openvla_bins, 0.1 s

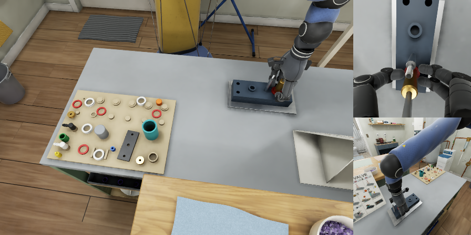R 381 -102 790, 0 53 85, 13 -84 53, 29, tips 0 -28 159, 15 23 160, -15 23 160. Base. Camera 704, -2 -48 -88

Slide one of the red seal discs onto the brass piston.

128 126 125 128 128 128 62 128 127 128 128 130 128 128 130 128 128 128 128
